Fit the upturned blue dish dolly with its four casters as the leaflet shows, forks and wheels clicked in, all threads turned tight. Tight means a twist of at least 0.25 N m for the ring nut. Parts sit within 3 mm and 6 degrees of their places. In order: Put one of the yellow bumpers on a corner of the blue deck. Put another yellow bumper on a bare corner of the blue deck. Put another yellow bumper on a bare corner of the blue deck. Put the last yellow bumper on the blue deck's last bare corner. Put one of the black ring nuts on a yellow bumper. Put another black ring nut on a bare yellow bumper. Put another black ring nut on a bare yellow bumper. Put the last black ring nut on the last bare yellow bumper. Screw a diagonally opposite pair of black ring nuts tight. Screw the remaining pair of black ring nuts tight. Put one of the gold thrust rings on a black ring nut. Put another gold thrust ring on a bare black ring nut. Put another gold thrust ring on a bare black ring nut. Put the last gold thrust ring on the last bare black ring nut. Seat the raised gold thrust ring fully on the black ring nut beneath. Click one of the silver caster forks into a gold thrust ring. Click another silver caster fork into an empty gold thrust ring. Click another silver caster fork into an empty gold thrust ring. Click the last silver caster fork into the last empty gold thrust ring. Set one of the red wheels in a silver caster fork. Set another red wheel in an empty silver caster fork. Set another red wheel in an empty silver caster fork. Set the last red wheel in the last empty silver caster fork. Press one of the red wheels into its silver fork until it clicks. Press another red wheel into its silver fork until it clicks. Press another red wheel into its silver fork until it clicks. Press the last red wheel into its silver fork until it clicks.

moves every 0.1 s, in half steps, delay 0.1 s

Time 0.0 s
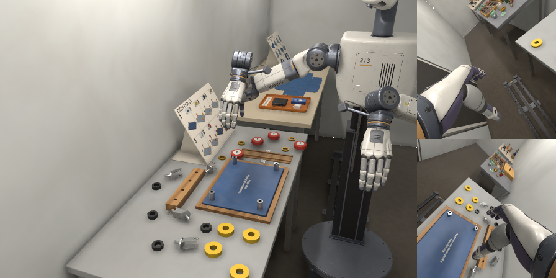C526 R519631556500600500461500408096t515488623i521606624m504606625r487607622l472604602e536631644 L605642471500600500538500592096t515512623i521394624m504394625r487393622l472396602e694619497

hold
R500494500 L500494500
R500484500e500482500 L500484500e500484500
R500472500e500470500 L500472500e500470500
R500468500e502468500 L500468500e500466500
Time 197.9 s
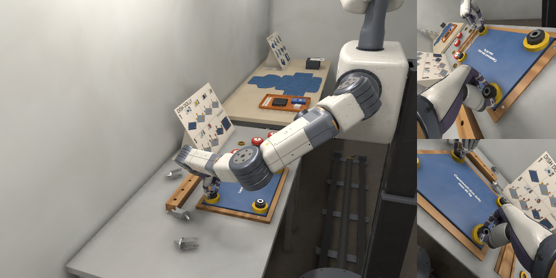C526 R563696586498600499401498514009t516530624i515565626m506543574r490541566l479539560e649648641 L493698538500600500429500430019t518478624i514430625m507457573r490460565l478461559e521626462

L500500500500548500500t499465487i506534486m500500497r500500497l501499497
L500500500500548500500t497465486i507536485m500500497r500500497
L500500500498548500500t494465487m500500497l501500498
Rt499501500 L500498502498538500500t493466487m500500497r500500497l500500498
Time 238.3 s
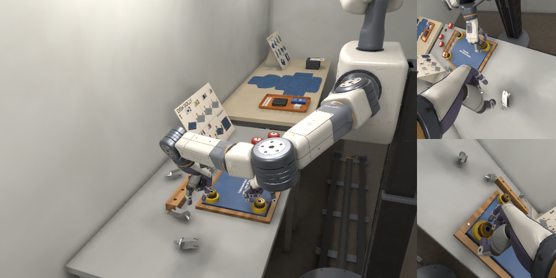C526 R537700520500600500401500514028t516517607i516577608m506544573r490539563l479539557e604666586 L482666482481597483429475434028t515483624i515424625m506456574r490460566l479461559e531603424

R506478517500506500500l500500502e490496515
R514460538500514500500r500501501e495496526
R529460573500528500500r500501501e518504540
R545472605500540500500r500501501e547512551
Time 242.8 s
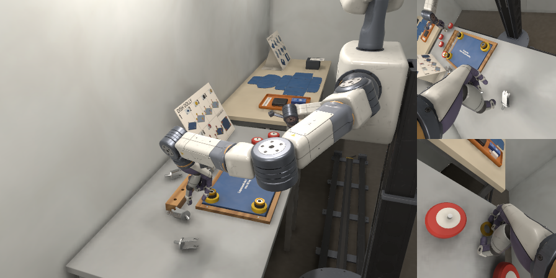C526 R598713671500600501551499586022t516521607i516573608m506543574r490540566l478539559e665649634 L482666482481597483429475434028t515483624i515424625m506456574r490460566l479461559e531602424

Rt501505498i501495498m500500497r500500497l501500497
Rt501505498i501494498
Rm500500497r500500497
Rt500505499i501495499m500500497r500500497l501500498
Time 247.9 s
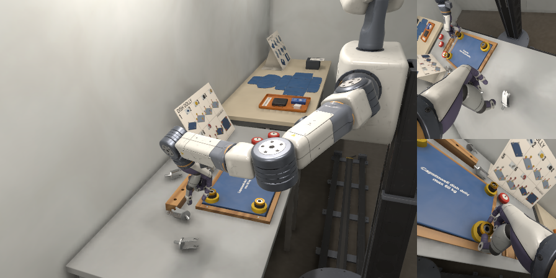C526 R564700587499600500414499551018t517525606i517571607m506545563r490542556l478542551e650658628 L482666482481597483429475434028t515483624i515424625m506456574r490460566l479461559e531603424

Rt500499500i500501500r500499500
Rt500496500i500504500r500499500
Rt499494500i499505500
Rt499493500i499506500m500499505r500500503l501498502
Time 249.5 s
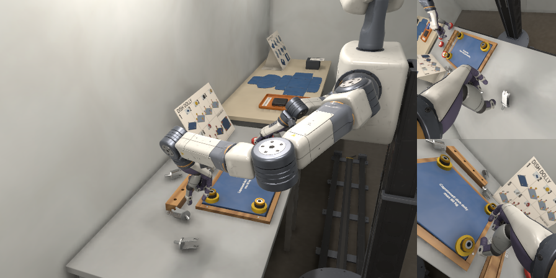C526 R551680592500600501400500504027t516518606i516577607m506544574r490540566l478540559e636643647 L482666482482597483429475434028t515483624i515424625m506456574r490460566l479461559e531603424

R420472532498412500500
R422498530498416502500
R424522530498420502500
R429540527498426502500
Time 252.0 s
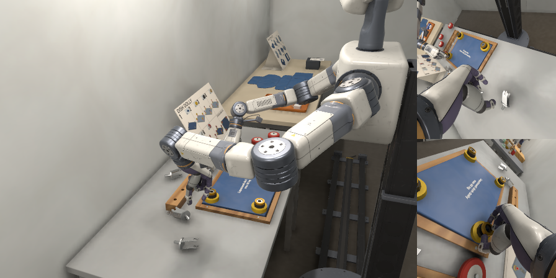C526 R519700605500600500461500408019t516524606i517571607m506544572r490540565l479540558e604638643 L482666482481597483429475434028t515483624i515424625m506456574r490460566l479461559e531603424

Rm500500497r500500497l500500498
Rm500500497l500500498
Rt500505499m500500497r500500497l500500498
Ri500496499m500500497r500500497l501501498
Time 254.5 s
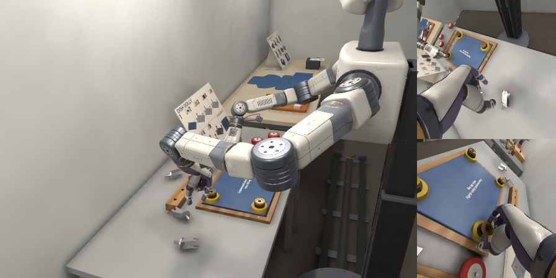C526 R520700606500600500461500408017t517526606i517570608m506545563r490543556l478542551e604638644 L482666482482597483429475434028t515483624i515424625m506456574r490460566l479461559e531603424

R502502504
hold
hold
hold
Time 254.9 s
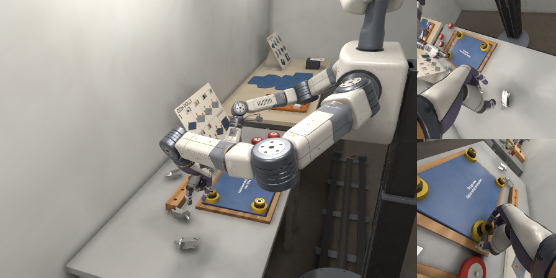C526 R520700606500600500462500408017t517526606i517571608m506545563r490543556l478542551e604638644 L482666482482597484429475434028t515483624i515424625m506456574r490460566l479461559e531603424

Rt500501499i501497499
Rt500499500i500499500
Rt500498500i500502500
Rt499496501i499504500
Rt499495500i499505500
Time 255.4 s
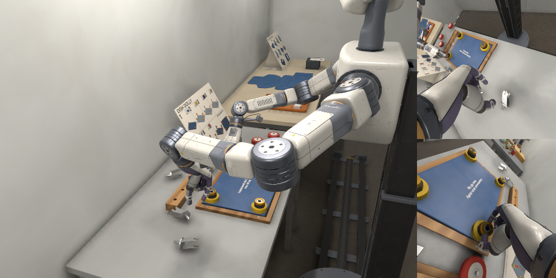C526 R520700606500600500461500408020t517524606i517573608m506545563r490543556l478542551e604638644 L482666482481597483429475434028t515483624i515424625m506456574r490460566l479461559e531603424

hold
Rt500497500i500501500m500499503r500498502l500499502
Rt500498500m500500506r500499504l500499503
Rt500498500m500500506r500498507l501498506
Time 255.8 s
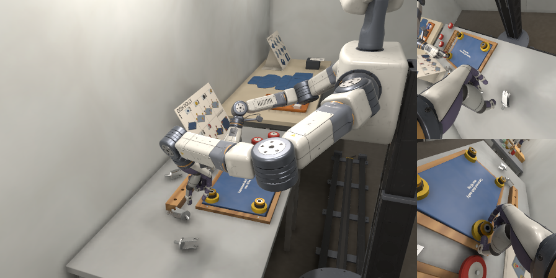C526 R520700606500600500461500408025t516520607i516576608m506544566r490542557l478541552e604638644 L482666482481597483429475434028t515483624i515424625m506456574r490460566l479461559e531603424

Rm500500506l501499503
R500492498m500499505r500499503
R500478500m500499504r500500502l500500502
R500470500m500500503r500500502
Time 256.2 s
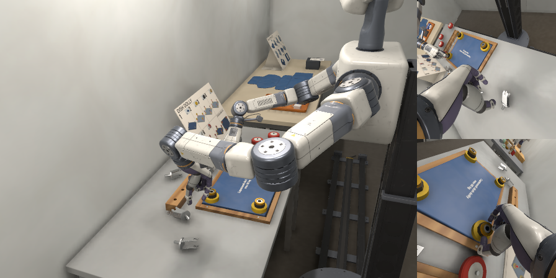C526 R520698606500600500461500408026t516519606i516576608m506543573r490541563l478540556e605637644 L482666482481597483429475434028t515483624i515424625m506456574r490460566l479461559e531603424

R500472500
R500482500r500500502l500500502
hold
hold
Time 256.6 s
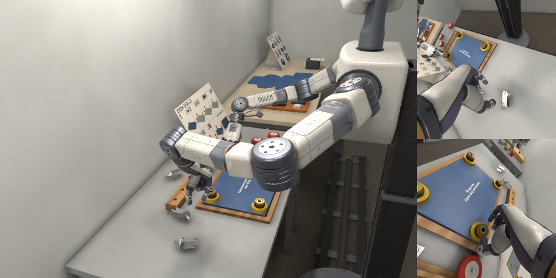C526 R520695606500600500461500408026t516519606i516576608m506544574r490541565l478540558e605636645 L482666482481597483429475434028t515483624i515424625m506456574r490460566l479461559e531603424

Rl501499501
Rr500499501
hold
Le502516502
Le506530503
Le507544507
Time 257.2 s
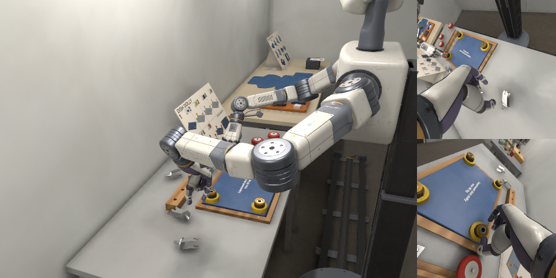C526 R520695606500600500461500408026t516519606i516576608m506544574r490540566l479539560e605636645 L482666482482597483429475434028t515483624i515424625m506456574r490460566l479461559e531605424

Le509544507
Le507544511
Le509546511
Le508550515
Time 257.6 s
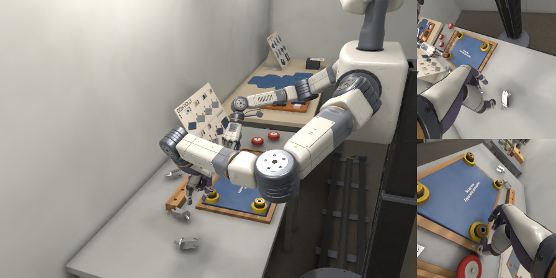C526 R520694606500600500461500408026t516519606i516576608m506544574r490540566l479539560e605636645 L482666482482597484429475434028t515483624i515424625m506456574r490460566l479461559e533614426

Le510552519
Le510552523
Le509552525
Le509554529
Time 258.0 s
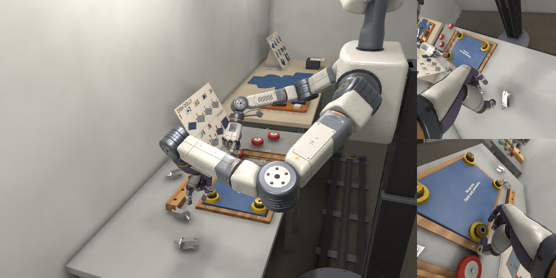C526 R520694606500600500461500408026t516519606i516576608m506544574r490540566l479539560e605636645 L482666482482597484429475434028t515483624i515424625m506456574r490460566l479461559e535621429

Le508554535
Le507542529
hold
hold
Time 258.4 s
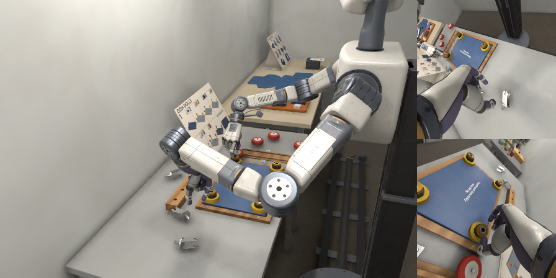C526 R520695606500600500461500408026t516519606i516576608m506544574r490540566l479539560e605636645 L482666482482597484429476434028t515483624i515424625m506456574r490460566l479461559e536631434

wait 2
Rt501497506i499504507
Rt501489514i498515515
Rt501478517i499525516
Rt497473510i500524508
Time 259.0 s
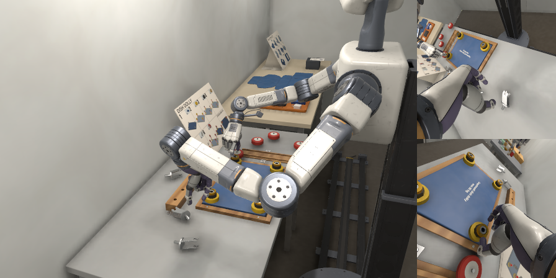C526 R520694606500600500461500408038t517512616i514586620m506544574r490540566l479539560e605636645 L482666482482597483429475434028t515483624i515424625m506456574r490460566l479461559e536631435

Rt499481504
Rt499491500
Rt500496500
hold
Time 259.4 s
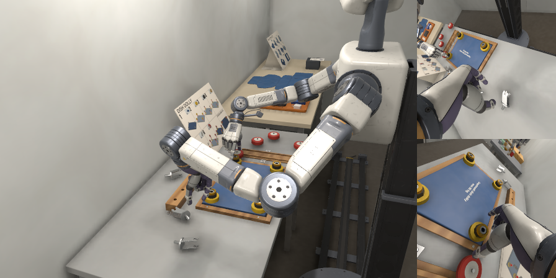C526 R520694606500600500461500408070t516489623i515605624m506544574r490540566l479539560e605636645 L482666482481597483429475434028t515483624i515424625m506456574r490460566l479461559e536631435

hold
R507494509494520495500t499507501i500493502 L492512517505480507500t500495500i500504500e507498491
R516486518491542491500t499517502i500482502 L484524539510458515500t500488500i500512500e518506486
R525480527485562486500 L476536558516436524500
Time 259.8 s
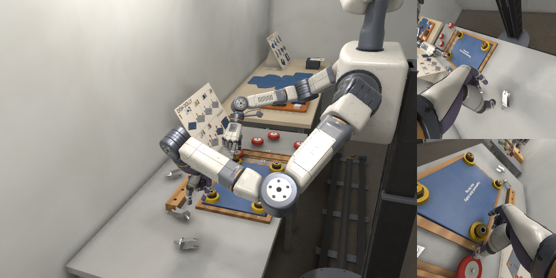C526 R520694606501600499459500409070t515489623i515604624m506544574r490540566l479539560e606636646 L482666483481597484432475431027t515482624i515424625m506456574r490460566l479461559e537631434

R531478531484574484500t500513500i500489500 L473542570519426528500t500493500
R533476534482580482500t500510500i500491500 L470546575521420530500t500492498i501509498m500500499r500500499l500500499
R532476536482582482500t500512500i500490500 L470548577521418532500t500498500i500503500m500500501r499500500l500500501
R534476536479582486500t500504500i500496500m500500499r500500499 L468548577521416532500t500492498i501509498m500500499r500500499l500500499
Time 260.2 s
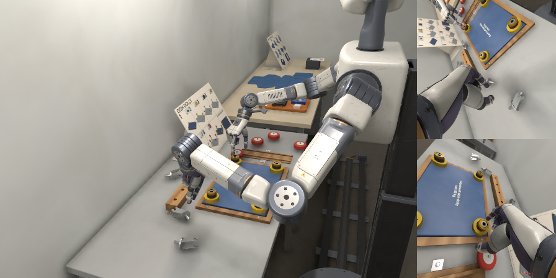C526 R527689612508599485419498442040t515509625i515584626m506544574r490540566l479539560e622634653 L475675497472594483480477405007t515469624i516438625m506456574r490460566l479461559e545640435

R536478536477582492500t500503500i500498500m500499500r500501500 L468546577521418532500t502481494i503519493m500500497r500500497l500499498
R539476534476582496500t500502500i500497500m500499500 L470542571521424530500t500498500i500502500m500499500r501500500l500499500e545576565
R537478532476578498500m500500501 L475536564517434528500t501491497i501508497m500500499r500500499l500500499e544572575
R533480530476572499500t500499500i500499500 L481530550514448522500t499509503i498489504m500500502r500500502l500500502
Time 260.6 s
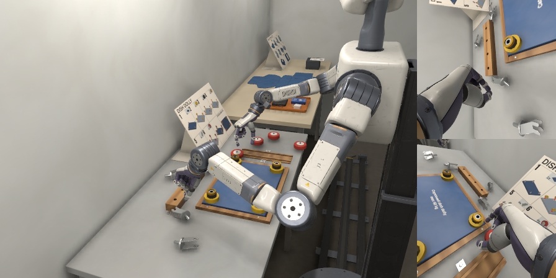C526 R533685618500595468400498492032t515514625i515579626m506543574r490541566l479539560e638630657 L469683510464591478533491406000t516461622i517447623m506456572r490460565l479460558e553653446

R530482525478564500500t501505499i501494499m500501499r500500499l500500499 L486522537508462517500
R524486521484552498500t500502500i500500499m500501500r500499500l501500500 L492514519505478509500
R517490514488538499500t500502500l501500500 L497506508502490504500m500500501
R509496507494522499500 Li500499500
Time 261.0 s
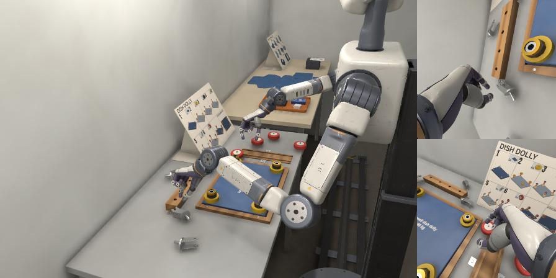C526 R538681622487590459404499528027t515517624i516575625m506544574r490540566l479539559e647628657 L467687516461589475554500416005t515468624i515439626m506456574r490460566l478460559e556659453

Rm500499500
R500500500
Ri500500501
hold
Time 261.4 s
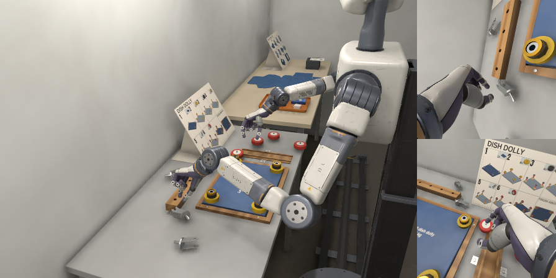C526 R539681623483589458407500537029t515517625i515578625m506543574r490540566l479539560e650628656 L467687516461588474555500416007t515469624i515438626m506456575r490460566l478460560e556659453

hold
hold
L514524503500500502500
L527546507
L537562510498502502500
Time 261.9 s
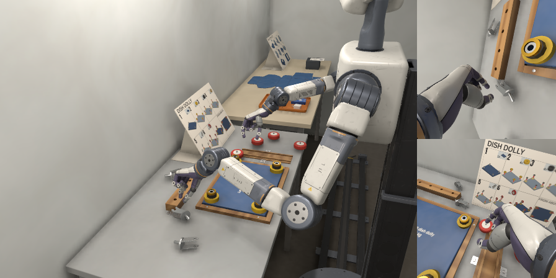C526 R539681623483589458407500537029t515517625i515578626m506543574r490540566l479539560e650628656 L468689516460588474555500416007t515469624i515438626m506456575r490460566l478460560e557659453

L530558505498502504500
L516554500
L502548496
L493536493
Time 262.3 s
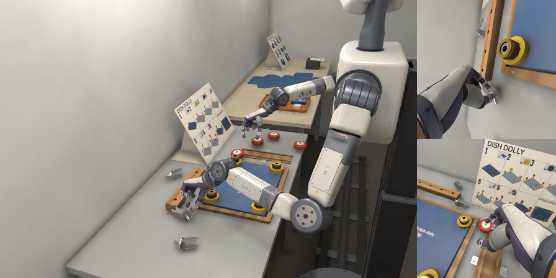C526 R539681623483589458407500537029t515517625i515578626m506543574r490540566l479539560e649628656 L473701517459587474554500416007t515469624i515438626m506456575r490460566l478460560e564662453

L490526495
L494514495
hold
hold
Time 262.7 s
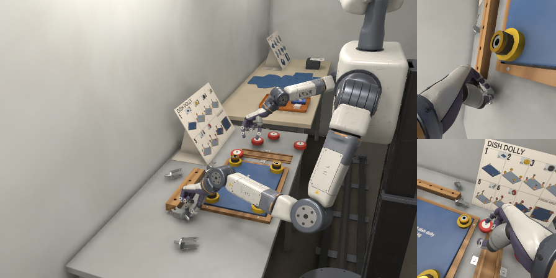C526 R539681623483589458407500537029t515517625i515578626m506543574r490540566l479539560e649628656 L472705516459587474554500416007t515469624i515438626m506456575r490460566l478460560e564662454

hold
Lt500494500i500506500
hold
Li501506500
Lt500495500i501507500
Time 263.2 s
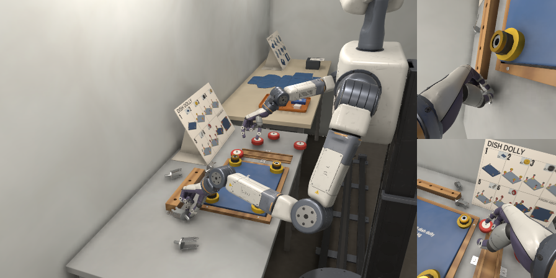C526 R539681623483589458407500537029t515517625i515578626m506543574r490540566l479539560e649628656 L472705516459587474554500416001t515465625i516442626m506456575r490460566l478460560e564662453

Lt500495500i501506500
Lt500495500
Lt501493497i501509497m500500499r500500499l501500499
Lt502485494i503515494m500500497r500500497l501500498
